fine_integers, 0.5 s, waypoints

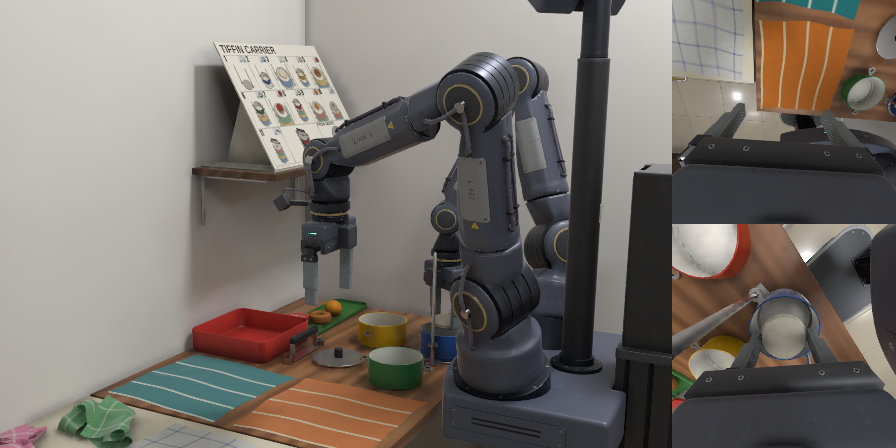R 297 -211 84, 0 0 -100, -82 57 0, 65. L 339 236 247, 0 0 -100, 0 -100 0, 110. Base. Camera -339 1480 625, 46 -87 -18, -88 -47 1
29677,-21061,8443,-14542,27842,-11,6499,33901,23593,24705,31394,1,7,11000,0,0,0

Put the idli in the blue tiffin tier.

29677,-21061,5243,-14602,27895,-18,6403,33897,23598,24704,31421,8,-10,11000,-2,8,0
